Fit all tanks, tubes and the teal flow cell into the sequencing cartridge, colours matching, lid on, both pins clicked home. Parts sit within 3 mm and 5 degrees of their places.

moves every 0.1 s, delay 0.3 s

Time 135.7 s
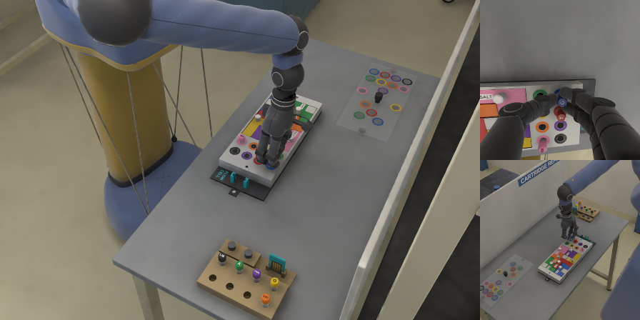C548 R521748477493599492446489416004t500485676i515509677m485515679e445611436

hold
Rt500505498i500499500m500492497
Rt500502499i500499500m500497499
Rt500499500i500501500m500501500
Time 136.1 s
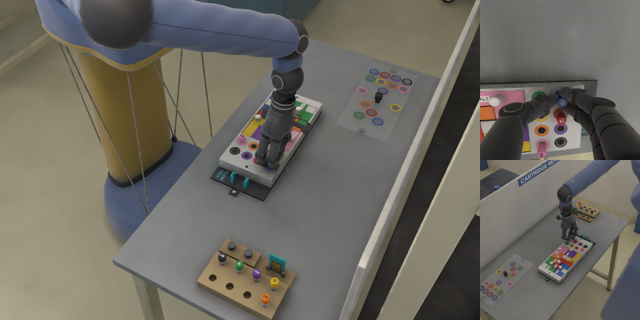C548 R521749477493599492446489416004t500485676i515509677m485516678e445612436

R500499502t500498500i500503500m500502500
Rt500497500i500504500m500503500
Rt500496500i500505500m500504500
Rt500490500i500514500m500508499
Rt500489500i500513500m500506499
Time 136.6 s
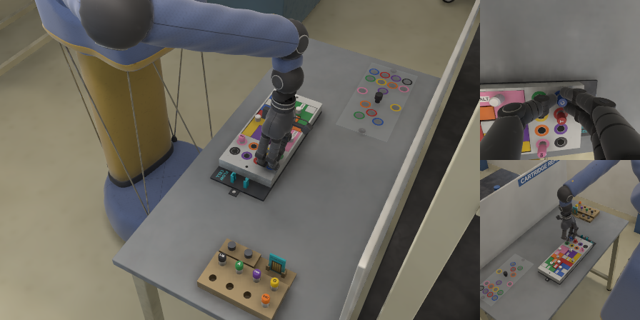C548 R521749477493599492446489416008t500484676i515509677m485518679e445612436

Rt500489501i500509501m500503500
Rt500492501
Rm500499500
hold
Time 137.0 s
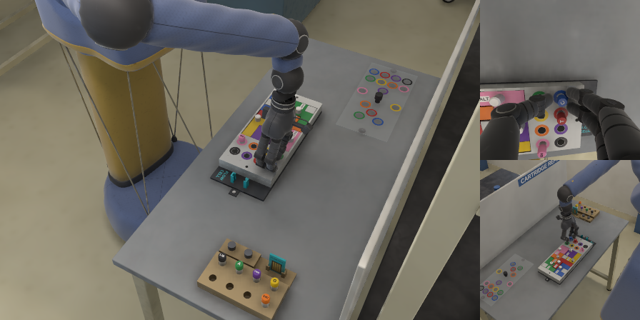C548 R521749477493599492446489416027t500474676i515523677m485524678e445611436

R500499501t500497502
Rt500498502
R500497502
R500488502t500499501
R500477501t500502500e494486503
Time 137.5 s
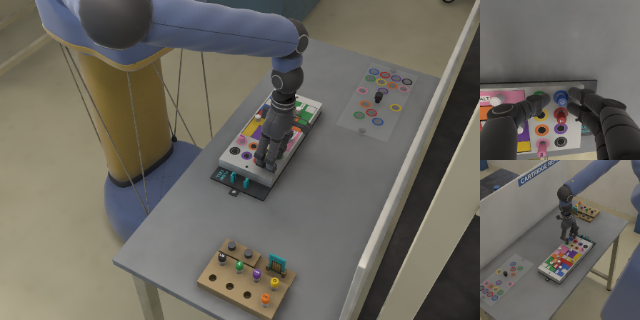C548 R521749477493599492446489416030t500471676i515523678m485524678e445611436

R499471498500501500500t500505499e490482503
R499471493500502500500
R498477477500505500500
R497483459500508499500
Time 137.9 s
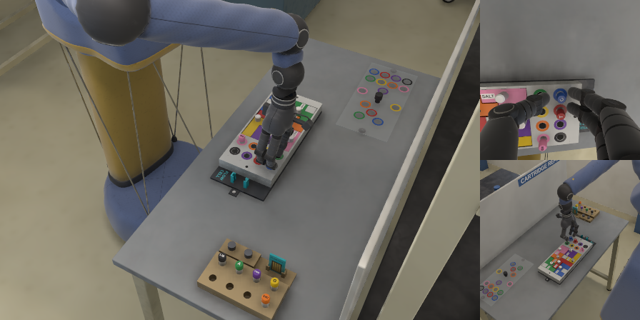C548 R521743476493599492446489416030t500471678i515523678m485524678e442606437

R495490447500510499500t500501500
R494494441500511499500e473505489
R495496438500512499500e477506491
R495497437499512499500
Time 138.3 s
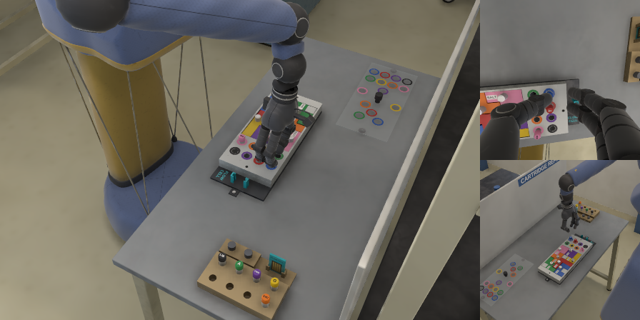C548 R520734467493600493440490420026t500475677i515523678m485524678e435604435

R494498435499512500500
R494498434499512500500
R495498434499513499500
R495498436499512499500e496510495
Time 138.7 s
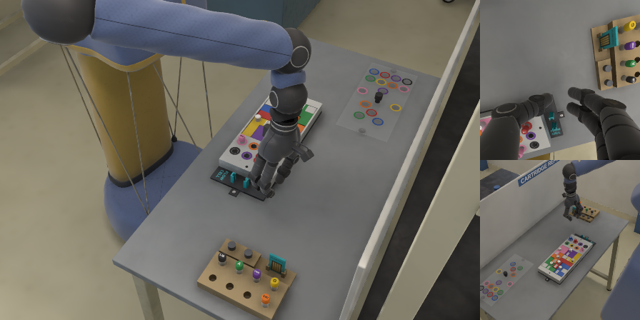C548 R518733436493600495426492433026t500475677i515523678m485524678e422607430

R494499437499512499500e502509497
R495500439498512499500
R496502442498511499500
R496504448499510500500
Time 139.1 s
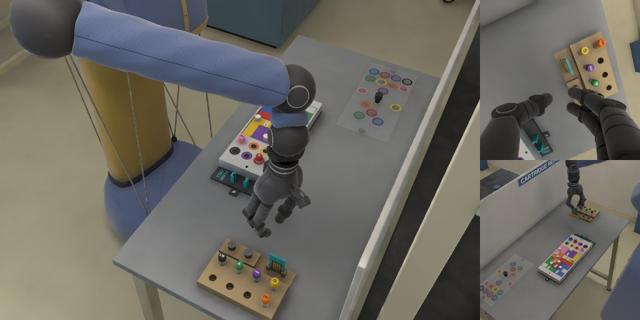C548 R515733407493600497415493448026t500475677i515523678m485524678e420611428

R496509457499508500500
R498513469499506500500
R499514483498504500500
R500512496
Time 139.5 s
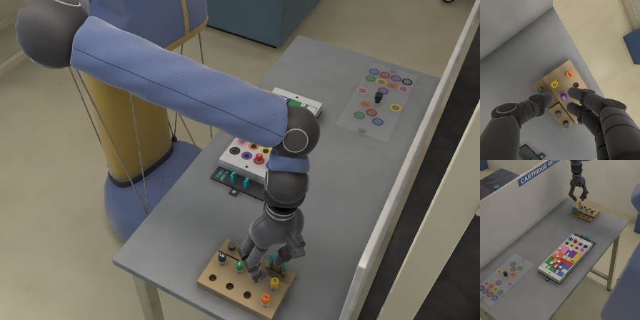C548 R514734385493600498408493461026t500475677i515523678m485524678e422615427

R500506502
hold
hold
hold
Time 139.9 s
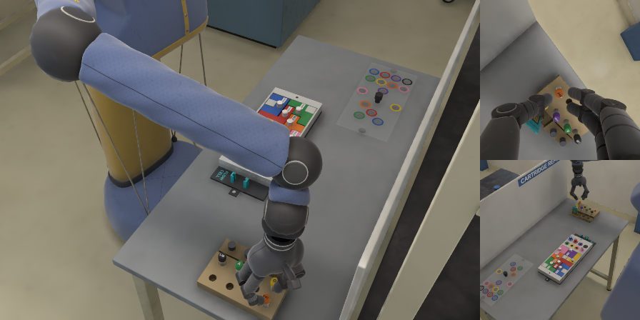C548 R513741376493600498406493467026t500475677i515523678m485524678e425620426

hold
hold
R501498502
hold
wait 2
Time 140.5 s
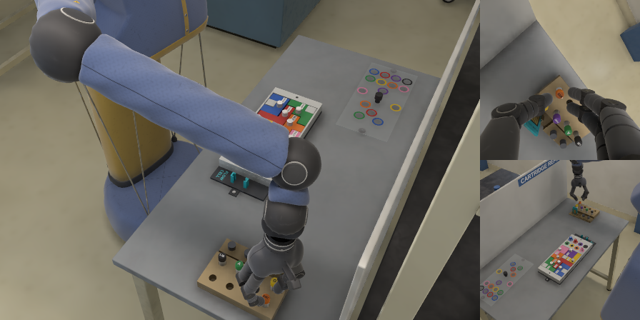C548 R513741376493600497406493467026t500475677i515523678m485524678e425620426

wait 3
R499508502t500502500i500498500m500499500
R498517502t500506498i500496499m500496499
R498519501t500502499i500498499m500499499
R500513501500499499500t500506498i500495499m500495499
